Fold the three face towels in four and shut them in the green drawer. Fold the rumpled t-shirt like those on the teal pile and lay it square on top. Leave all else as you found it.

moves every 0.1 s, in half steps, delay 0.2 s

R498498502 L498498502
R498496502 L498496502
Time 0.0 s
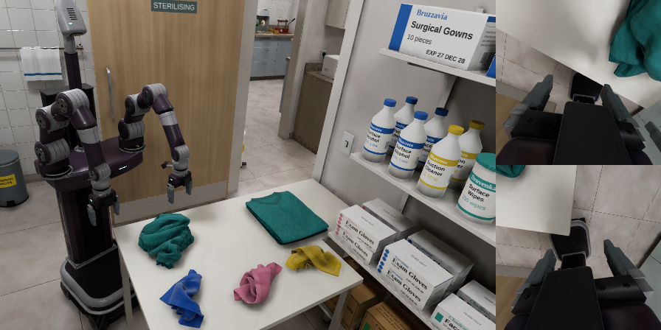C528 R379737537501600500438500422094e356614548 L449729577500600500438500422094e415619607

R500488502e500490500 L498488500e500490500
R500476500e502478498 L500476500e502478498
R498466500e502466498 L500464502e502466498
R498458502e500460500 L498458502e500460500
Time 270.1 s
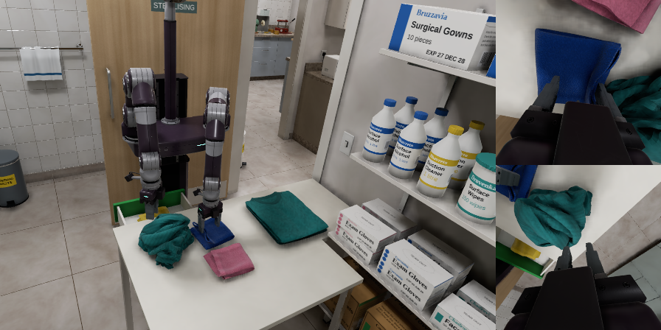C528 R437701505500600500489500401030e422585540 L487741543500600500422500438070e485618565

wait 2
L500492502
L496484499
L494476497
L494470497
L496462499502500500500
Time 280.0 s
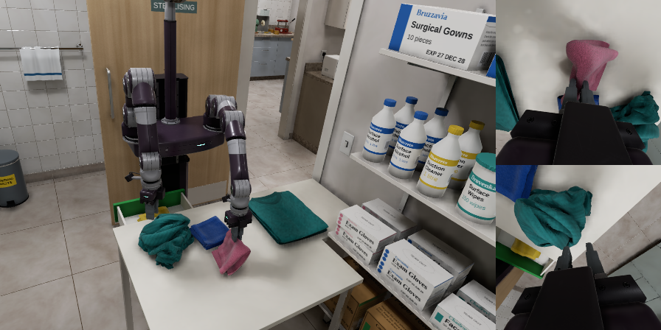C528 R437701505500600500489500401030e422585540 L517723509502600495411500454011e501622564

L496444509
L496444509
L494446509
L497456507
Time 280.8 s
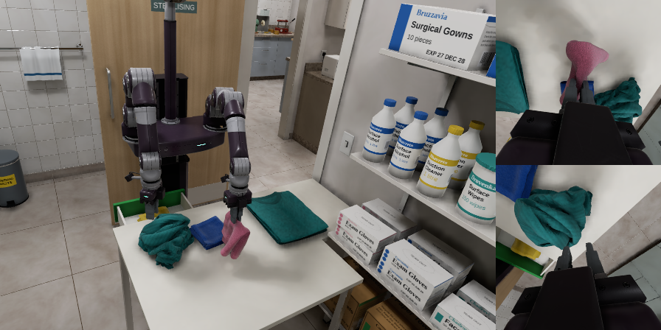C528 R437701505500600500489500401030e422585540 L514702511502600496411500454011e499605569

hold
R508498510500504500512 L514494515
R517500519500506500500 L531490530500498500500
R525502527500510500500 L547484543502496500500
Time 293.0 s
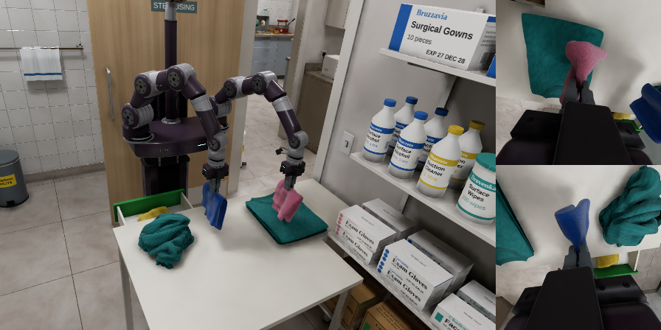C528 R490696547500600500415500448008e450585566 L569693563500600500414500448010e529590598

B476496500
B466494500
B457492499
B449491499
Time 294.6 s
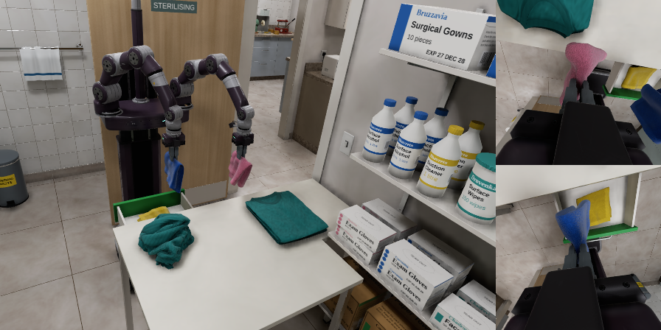C528 R433696610500600500414500448008e392585631 L511693626500600500414500448010e470591662

B479496500
B488498500
hold
hold
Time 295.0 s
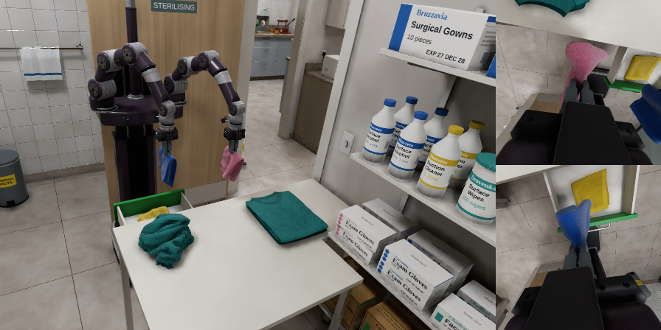C528 R425696620500600499414500448008e385585639 L503693636500600500414500449010e464591670

hold
hold
hold
hold
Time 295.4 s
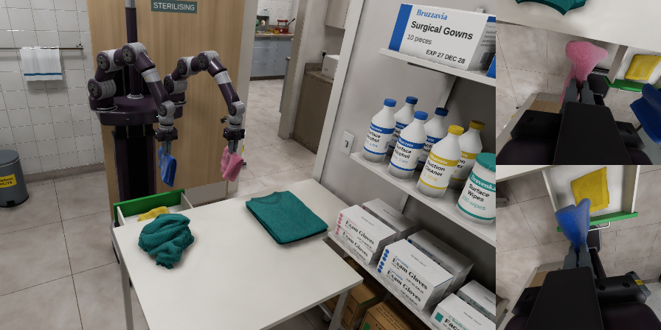C528 R425696619500600500414500448008e385585639 L504694635500600500414500449010e464591670

hold
hold
hold
hold
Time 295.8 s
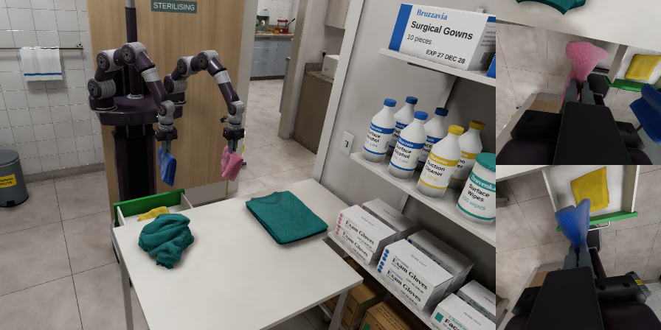C528 R425696620500600500414500448008e385585639 L503693636500600500414500449010e464590670

R496504501e500506500 L496502501e500508500
R496518501e500522500 L496518501e500522500
R498534502e500538498 L498534502e502538498
R498546500e502546498 L498546502e502546498
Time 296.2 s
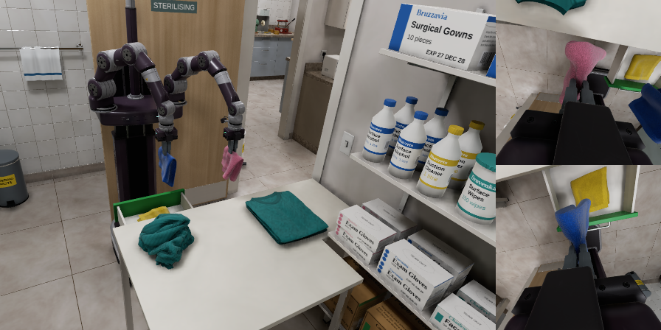C528 R425697620500600500414500448008e385585639 L504694635500600500414500449010e464591670

R498550500e505548497 L498548500e502548498
R498544502e502544498 L498542500e502546498
R498532502e498538502 L496532501e498540500
R496514501e496524501 L496514501e498524502
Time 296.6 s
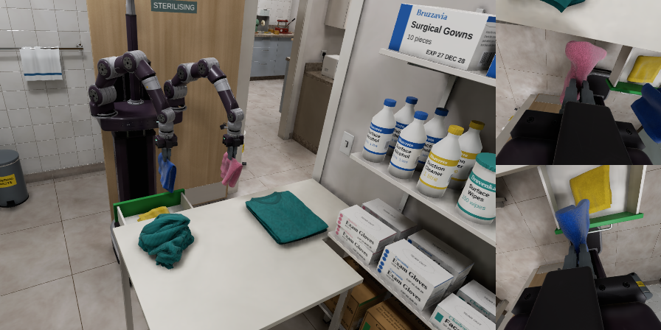C528 R425708620500600500414500448008e386597639 L504705635500600500414500449010e464603670

R496502501
hold
L498500502
hold
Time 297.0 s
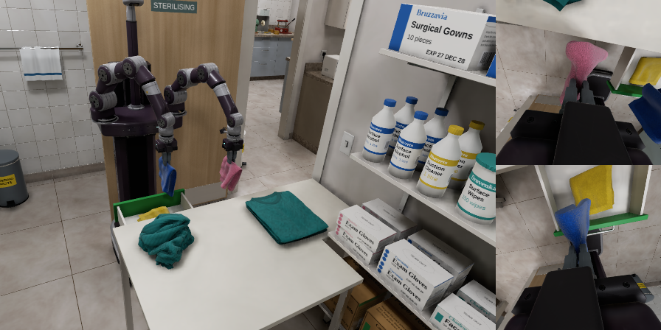C528 R425711620500600500414500448008e385600639 L503708635500600500414500449010e464605670

hold
hold
hold
hold
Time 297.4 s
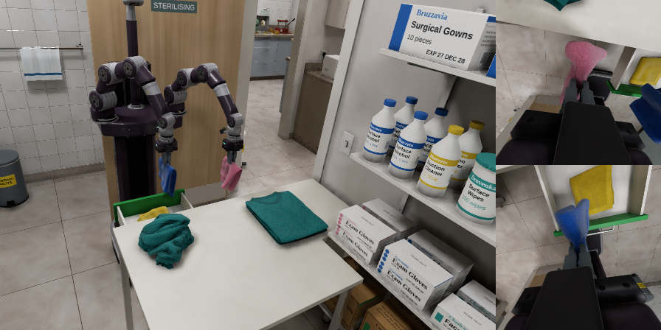C528 R425711620500600500414500448008e385600639 L503709635500600500414500449010e464605670

hold
R505504487
R514510470500500500500
R523516453500498500500
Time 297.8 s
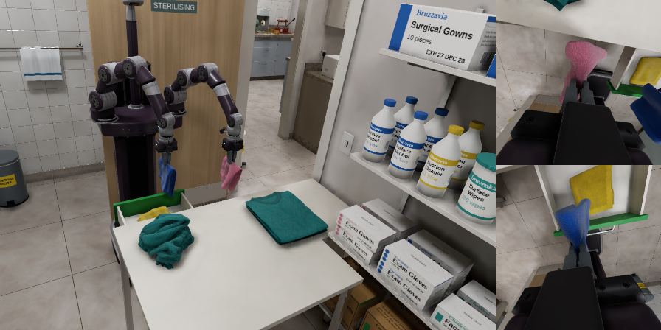C528 R425711620500600500414500448008e385600638 L503708636500600500414500449010e464605670

R529518442
R530522440498498498500
R526524448498498498500
R515530466498498500500
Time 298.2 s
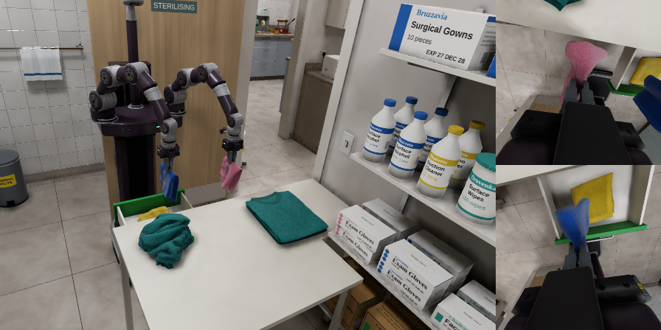C528 R431715609500600500415500447008e390608631 L503709635500600500414500449010e464605670

R506536479498498500500
R502550488
R499562494
R495566495
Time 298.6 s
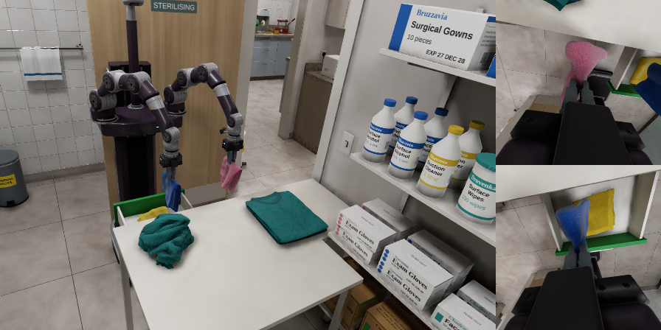C528 R434723602500600500416500445008e393617627 L503708636500600500414500449010e464605670

R493564495
R487554493
R479544490
R470536484
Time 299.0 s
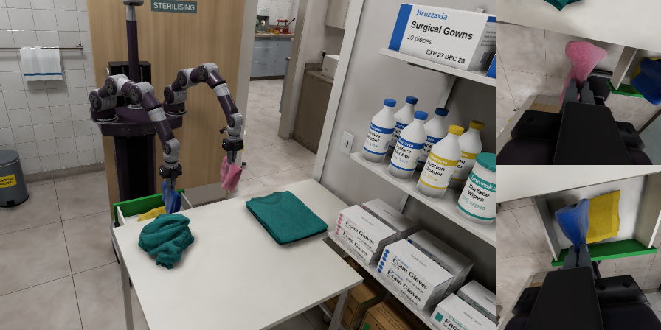C528 R433738600499600500416499445008e396627624 L503709635500600500414500449010e464605670

R463532481
R461532480
R465532481
R465534481
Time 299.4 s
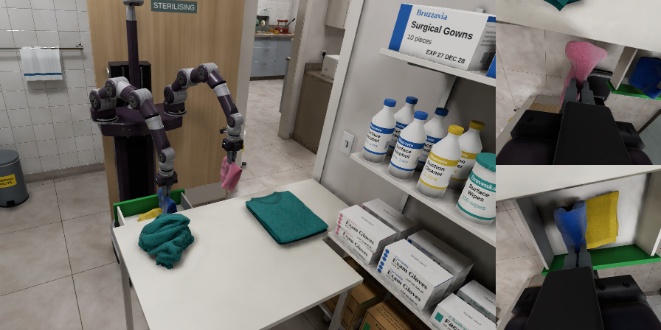C528 R428745597500600500416500445008e395631621 L503709636500600500414500449010e464605670

R465536483
R467536482
R467534482
R467532482
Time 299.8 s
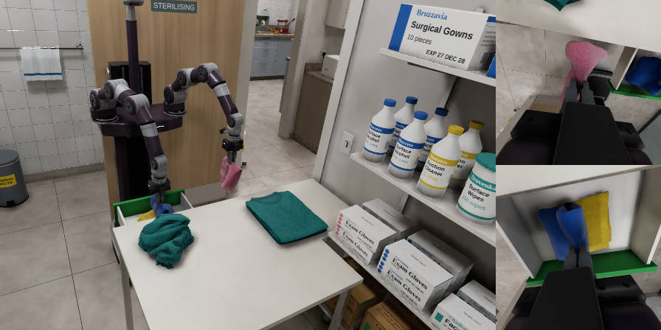C528 R420754592500600500416500445008e392638615 L503709636500600500414500449010e464605670

R466532484
R468530484
R469526482
R468524484
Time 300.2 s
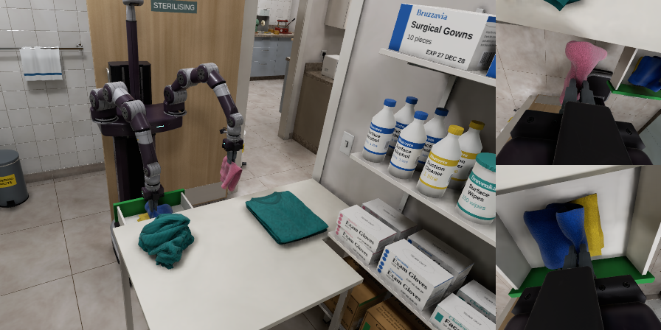C528 R413762588500600500416500445008e388644611 L503709635500600500414500449010e464605670

R470524484
R470524484500500500500
R470522484
R476518487
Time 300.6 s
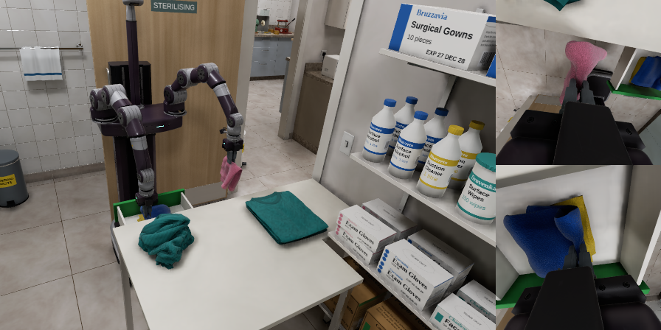C528 R408767585500600500416500445008e386648608 L503709635500600500414500449010e464605670

R483512491
R489506496
hold
hold
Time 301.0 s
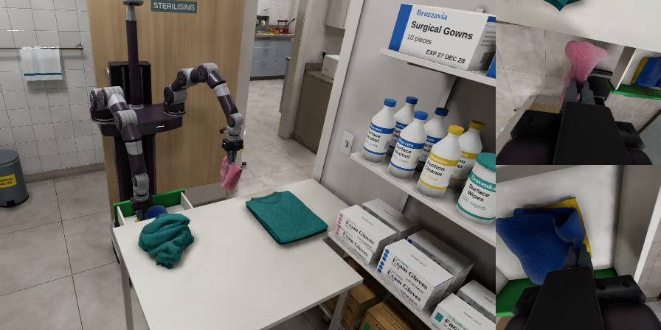C528 R403771582500600500416500445008e383651606 L503708636500600500414500449010e464605670

hold
R498498500500500500500
hold
R498500502
hold
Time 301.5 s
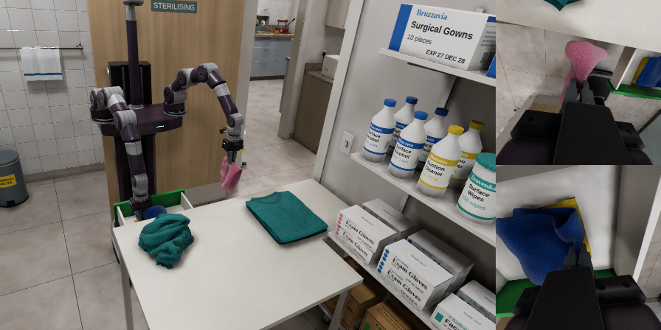C528 R403771581500600500416500445008e382651605 L503709636500600500414500449010e464605670

hold
R498500502500500500540
R498500502500500500540
R498500502500500500525
hold
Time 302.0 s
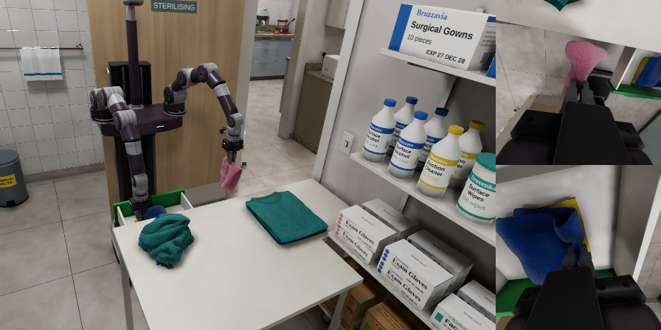C528 R403771582501600500416501445040e382651605 L503709635500600500414500449010e464605670

hold
hold
hold
hold
